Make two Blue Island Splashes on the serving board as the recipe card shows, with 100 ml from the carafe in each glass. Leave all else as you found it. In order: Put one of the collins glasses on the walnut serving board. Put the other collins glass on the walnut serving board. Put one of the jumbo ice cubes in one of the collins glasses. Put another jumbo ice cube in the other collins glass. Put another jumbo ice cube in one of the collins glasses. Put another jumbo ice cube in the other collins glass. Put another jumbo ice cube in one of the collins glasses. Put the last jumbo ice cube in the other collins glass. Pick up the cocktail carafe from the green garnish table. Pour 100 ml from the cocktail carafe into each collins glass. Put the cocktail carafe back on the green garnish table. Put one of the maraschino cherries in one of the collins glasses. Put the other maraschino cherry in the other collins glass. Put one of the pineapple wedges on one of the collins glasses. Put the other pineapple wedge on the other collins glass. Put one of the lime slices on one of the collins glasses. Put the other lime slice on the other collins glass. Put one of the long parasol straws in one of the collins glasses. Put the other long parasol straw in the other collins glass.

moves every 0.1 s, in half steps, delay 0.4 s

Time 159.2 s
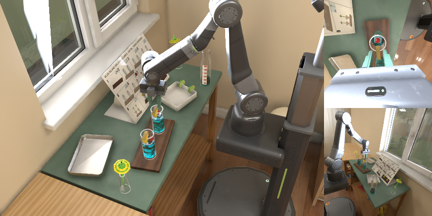C542 R478758540500600500597500474028e549641528

R537532596502516500500
R539534595502518500500
R538534593502518500500
R538534593502516500500
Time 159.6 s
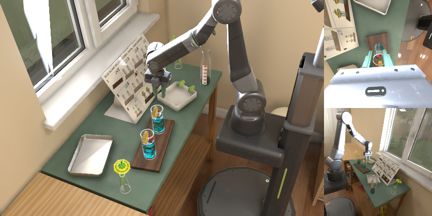C542 R484760558500600499594500465028e550641534

R538532593502516500500
R539532595500518500500
R539532595500518500500
R539532595502516500500
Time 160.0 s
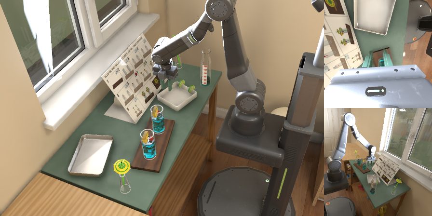C542 R492767579500600499588500453028e546643543

R540530593502516500500
R540530589502516500500
R534528578502514500500
R526526563502512500500
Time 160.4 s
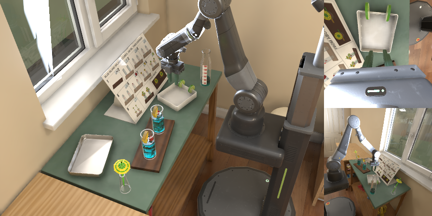C542 R500775599500600499581499442028e542646555

R518524538
R509522517502502500500
R503514506
hold
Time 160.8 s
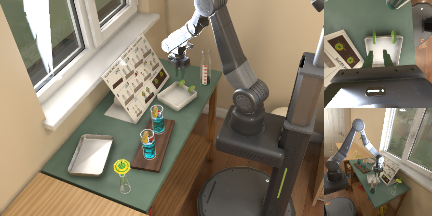C542 R508781617500600499575500434028e540652569

hold
R502498498
hold
hold
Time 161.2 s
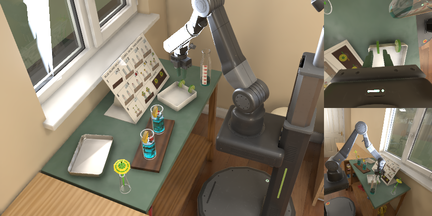C542 R511786625500600500572500430028e538655574

hold
hold
R501498496
hold
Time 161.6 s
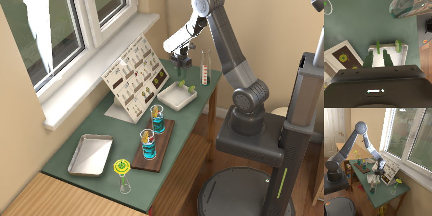C542 R511786625500600500572500430028e538655574

R501498496
hold
hold
R500510498500502500497
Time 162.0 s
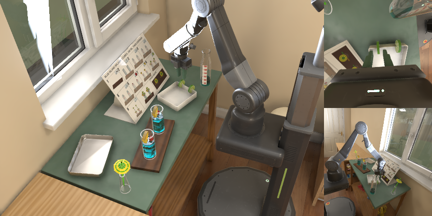C542 R511786625500600500572500430028e538655574

R500520498500502500495
R500530498
R502534498
R502530498
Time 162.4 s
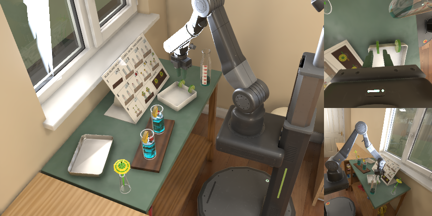C542 R511786624500600500572500430028e538655574

R502522498
R502512498
R500502498500500500493
R500500498
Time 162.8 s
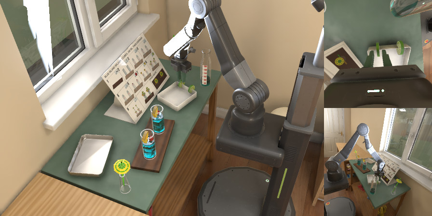C542 R511793624500600500571500430023e535658577

R502500498500500500494
R502500498
R502500498502500502497
hold
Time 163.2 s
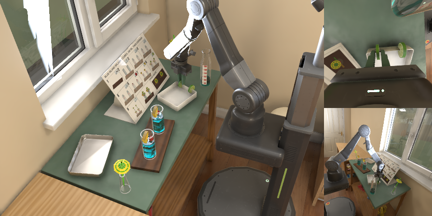C542 R511796624500600500571500430016e534660579

R502498498500500500497
hold
hold
R502484500
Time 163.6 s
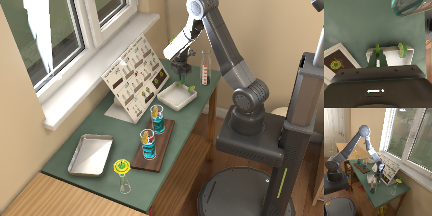C542 R511796624500600500571500430008e533660579

R500470498
R499460496
R499458492
R497460478500496500500
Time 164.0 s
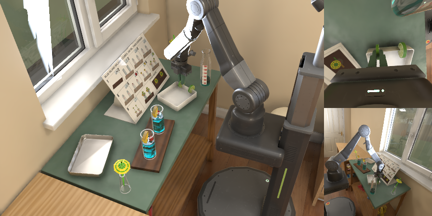C542 R511796624500600500571500430007e533660579

R491462457500494500500
R483460430500492500500
R478458410500490500500
R477458402500488500500
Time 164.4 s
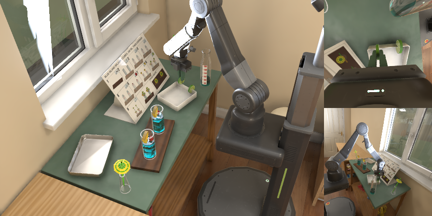C542 R510790624500600500571500430007e537656575

R477460400500486500500
R477460400498486500500
R477458398498488500500
R477458398498488500500
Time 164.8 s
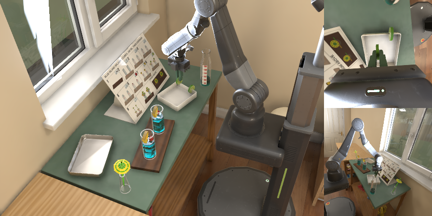C542 R507781613500600500575500433007e541649563

R477458400500486500500
R477460400500486500500
R477460400498486500500
R477462400498486500500
